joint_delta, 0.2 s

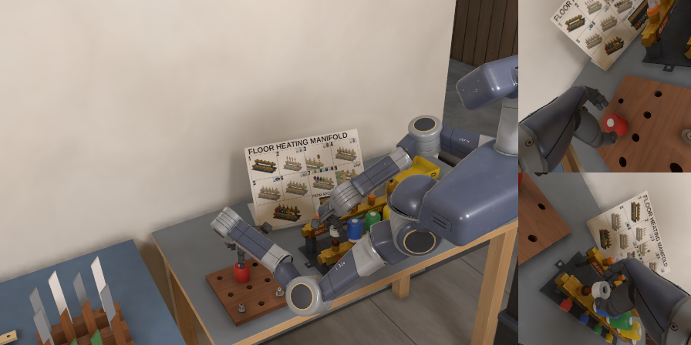R joints -21 88 -107 67 58 -91 86, 482 110 127, 0 -34 -94, 100 -1 0, 27, tips 15 26 124, 24 68 125, 7 67 125, -10 42 56, -22 41 51. L joints 52 53 -45 60 63 -76 -50, 585 384 86, 0 0 -100, -82 57 0, 53, tips 15 -13 124, 24 -81 126, 6 -80 125, -10 -40 66, -22 -39 59. Torso joints 636. Base. Camera -565 955 1129, 75 -42 -51, -53 -85 -7

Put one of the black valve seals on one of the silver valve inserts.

R544544534556518462480485t502520494i498488497m500492497r499501499l500501499 L506490495602479458584499t500500500i500499500m500499500r500500500l500500500 B500500500
